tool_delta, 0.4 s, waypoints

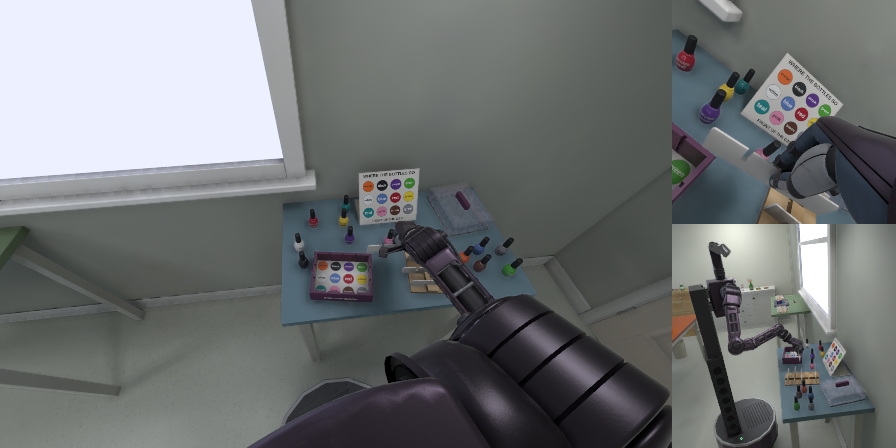R 167 596 380, -1 100 9, 4 -9 100, 0, tips 11 33 105, 19 42 106, 5 44 105, -8 33 49, -18 34 44. Base. Camera 718, 0 80 60, 100 0 0

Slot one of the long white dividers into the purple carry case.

R599481499501502501500t504520492i498493497m500492496r500501499l500500500
